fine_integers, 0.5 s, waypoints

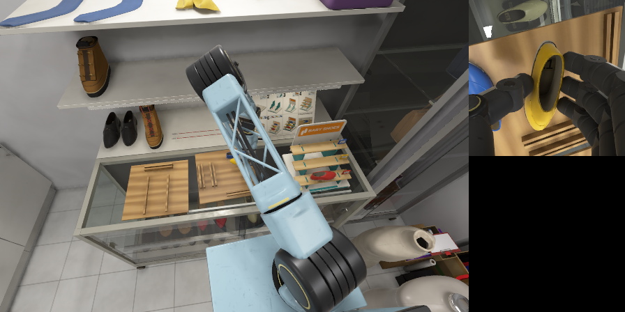R 676 -17 1002, -23 7 -97, -93 27 24, 28, tips 0 -27 176, 30 24 178, 0 24 178, -30 24 178. Base. Head -12 53. Camera 13 188 1960, 59 -12 -80, -20 -98 0
67561,-1734,100225,17994,-23827,-2905,2783,0,-2686,17586,3034,2369,17798,0,2427,17826,-3034,2419,17797,0,0,0,-2053,9302

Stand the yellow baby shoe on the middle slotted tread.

62085,-7902,105031,11259,-28057,-3822,1323,0,-1690,17275,3034,1991,17625,0,1785,17633,-3034,2003,17696,0,-1,0,-2022,9301
